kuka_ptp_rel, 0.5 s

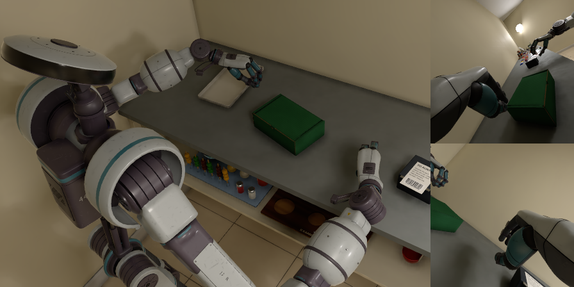R joints 8 41 2 98 -82 29 122, 691 -392 986, 64 31 -70, 61 36 71, 31, tips 21 32 153, 30 84 154, 6 84 155. L joints 40 40 -30 90 95 -49 -50, 741 168 1015, 27 -43 -86, -44 74 -51, 0, tips 21 -50 153, 30 -64 155, 6 -63 154. Torso joints 567. Base. Camera -269 -944 2215, 40 58 -71, 72 -68 -15

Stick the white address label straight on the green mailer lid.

R: PTP_REL {A1 -5.54, A2 -13.90, A3 16.74, A4 -1.49, A5 8.50, A6 -4.02, A7 -18.59}
R: GRIP(31.1)
L: PTP_REL {A1 0.09, A2 -0.02, A3 0.01, A4 -0.08, A5 0.02, A6 -0.06, A7 -0.02}
